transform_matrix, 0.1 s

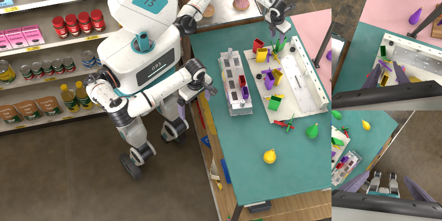R 373 14 367, 0 0 -100, 0 -100 0, 128. L 265 690 164, 2 23 -97, 100 -4 2, 48. Base. Camera 964 -540 1728, -42 29 -86, 64 76 -6
right matrix: 1.000 0.000 0.001 0.373 0.000 -1.000 0.001 0.014 0.001 -0.001 -1.000 0.367; gripper: 0.128
left matrix: 0.035 0.999 0.024 0.265 0.971 -0.040 0.235 0.690 0.236 0.016 -0.972 0.164; gripper: 0.048
base: 0.000 0.000 0.000

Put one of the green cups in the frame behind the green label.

right matrix: 1.000 0.000 0.000 0.373 0.000 -1.000 0.000 0.014 0.000 0.000 -1.000 0.367
left matrix: 0.087 0.996 0.027 0.260 0.963 -0.091 0.253 0.733 0.254 0.004 -0.967 0.155
